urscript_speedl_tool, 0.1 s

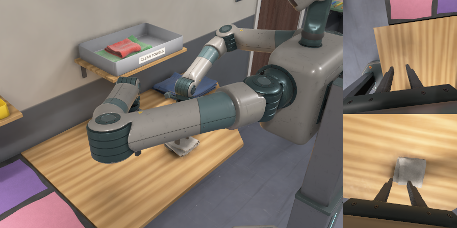R 47 933 1185, -3 100 -3, 68 4 73, 51. L -141 802 958, 0 100 0, -73 0 68, 43. Base. Camera 1015, 0 56 83, 100 0 0

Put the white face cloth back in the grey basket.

speedl(in_tool([0.049, 0.131, -0.026, 0.07, 0.05, -0.01]), a=5) # right
rq_move(148) # right
speedl(in_tool([0.000, 0.000, 0.000, 0.00, 0.00, 0.00]), a=5) # left
rq_move(170) # left
set_base([0.000, 0.000, 0.00])
